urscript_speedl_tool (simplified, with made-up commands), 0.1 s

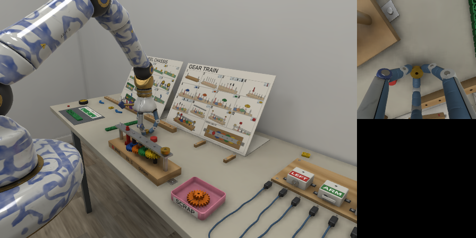R -132 394 867, -1 100 -1, 32 1 95, 22, tips 0 -19 147, 17 10 146, -16 9 146. Base. Camera 415, 0 37 93, 100 -1 0

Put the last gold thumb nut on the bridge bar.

speedl(in_tool([0.010, -0.004, -0.105, -0.06, 0.05, -1.52]), a=5)
rq_move(242)
set_thumb([0.000, 0.000, 0.000])
set_index([0.000, 0.000, 0.000])
set_middle([0.000, 0.000, 0.000])
set_base([0.000, 0.000, 0.00])
